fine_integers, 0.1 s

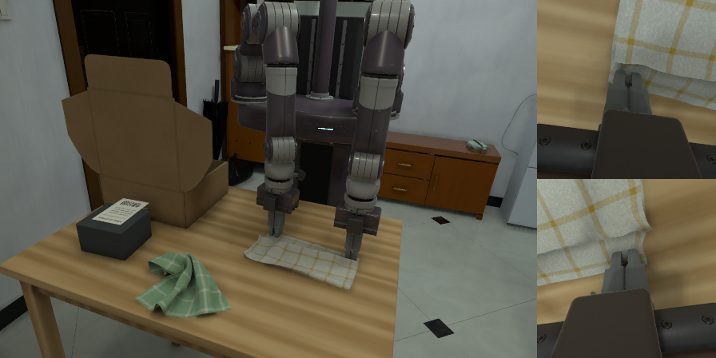R 349 8 13, -1 0 -100, -15 -99 1, 5. L 369 206 13, 1 0 -100, -1 -100 0, 5. Base. Camera 1106 253 510, -86 -31 -41, -35 93 4
34924,810,1331,31279,-2338,-96,517,36895,20556,1324,-31412,166,-85,488,0,0,0

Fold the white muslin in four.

35017,1175,1158,31263,-2329,-129,21,36838,20229,1137,-31420,173,-55,0,-9,-10,1
